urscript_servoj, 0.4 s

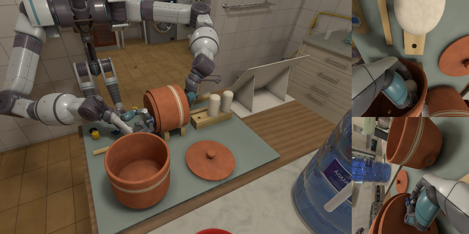R joints 67 28 -54 99 56 -35 115, 776 138 114, 5 100 -1, 79 -4 -61, 8, tips 24 37 133, 27 75 135, 9 56 79. L joints 112 64 -101 96 127 -46 140, 776 251 121, 49 -86 -17, 30 -1 95, 42, tips 22 -27 153, 30 -88 154, 6 -89 154. Torso joints 462. Base. Camera 1372 -52 656, -68 35 -64, 44 90 2
servoj([1.1740, 0.4848, -0.9406, 1.7260, 0.9689, -0.6084, 2.0110]) # right
rq_move(238) # right
set_thumb([0.024, 0.037, 0.133]) # right
set_index([0.027, 0.075, 0.135]) # right
set_middle([0.009, 0.056, 0.079]) # right
servoj([1.9475, 1.1187, -1.7691, 1.6757, 2.2086, -0.8046, 2.4415]) # left
rq_move(166) # left
set_thumb([0.022, -0.027, 0.153]) # left
set_index([0.030, -0.088, 0.154]) # left
set_middle([0.006, -0.089, 0.154]) # left
set_torso([0.462])
set_base([0.000, 0.000, 0.0000])

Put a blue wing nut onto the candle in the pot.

servoj([1.1720, 0.4855, -0.9397, 1.7294, 0.9642, -0.6101, 2.0144]) # right
rq_move(235) # right
set_thumb([0.024, 0.036, 0.133]) # right
set_index([0.027, 0.076, 0.135]) # right
servoj([1.9475, 1.1189, -1.7689, 1.6767, 2.2092, -0.8039, 2.4420]) # left
rq_move(198) # left
set_thumb([0.023, -0.056, 0.145]) # left
set_index([0.030, -0.068, 0.149]) # left
set_middle([0.007, -0.079, 0.151]) # left
